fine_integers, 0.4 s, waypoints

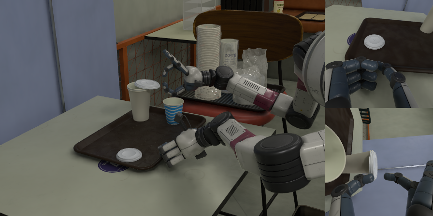R 492 -659 151, 99 -9 5, -5 1 100, 20, tips 0 -19 129, 23 103 129, 0 18 131, -23 103 129. L 582 -321 32, 61 -60 -53, -70 -71 0, 0, tips 0 0 145, 23 -11 108, 0 -11 108, -23 -11 108. Camera 870 786 648, -23 -90 -38, -96 26 -3
49167,-65896,15146,12076,11096,11679,1981,0,-1947,12889,2303,10266,12912,0,1804,13099,-2303,10270,12908,58241,-32057,3232,22768,-9379,12703,0,0,-6,14474,2303,-1106,10811,0,-1117,10835,-2303,-1105,10811

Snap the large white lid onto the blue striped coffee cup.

49878,-65991,15120,12072,11100,11683,1990,0,-1990,12884,2303,10258,12920,0,1809,13104,-2303,10195,12953,58333,-32129,2690,22836,-9386,12622,0,0,669,14787,2303,-1092,10794,0,-1176,10894,-2303,-1115,10804
